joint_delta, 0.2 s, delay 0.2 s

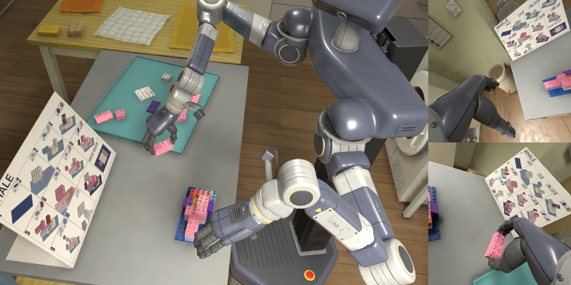R joints 30 98 -106 99 63 -49 59, 519 -37 102, 0 0 -100, 91 42 0, 58, tips 15 11 124, 24 83 125, 7 83 125, -10 43 56, -22 41 51. L joints 89 81 -48 108 84 -96 13, 391 405 281, 0 0 -100, -100 0 0, 96, tips 15 12 123, 21 -106 124, 4 -106 125, -13 -107 122, -28 -104 102. Torso joints 549. Base. Camera 508 794 1034, -13 -66 -74, -99 13 5

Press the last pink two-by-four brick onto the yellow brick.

R416497512471572543359486t502528495i499485498m500486497r500500500l500500500 L500502501499501499500500 T499 B500500500
